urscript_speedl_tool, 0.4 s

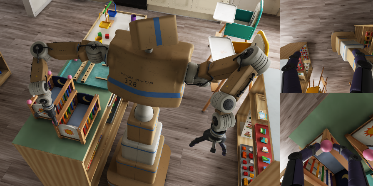R -478 1247 827, 0 100 0, -55 0 83, 29, tips 0 -23 146, 0 23 147. L 344 983 517, 0 100 0, -96 0 27, 126, tips 0 75 146, 0 -74 147. Base. Camera 1439, 3 76 65, 100 -4 0

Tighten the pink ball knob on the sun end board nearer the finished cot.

speedl(in_tool([0.001, 0.000, 0.002, 0.00, 0.02, 1.48]), a=5) # right
rq_move(236) # right
set_thumb([0.000, 0.042, -0.019]) # right
set_index([0.000, -0.066, -0.032]) # right
speedl(in_tool([0.000, 0.000, 0.000, 0.00, 0.00, 0.00]), a=5) # left
rq_move(0) # left
set_thumb([0.000, 0.000, 0.000]) # left
set_index([0.000, 0.000, 0.000]) # left
set_base([0.000, 0.000, 0.000])
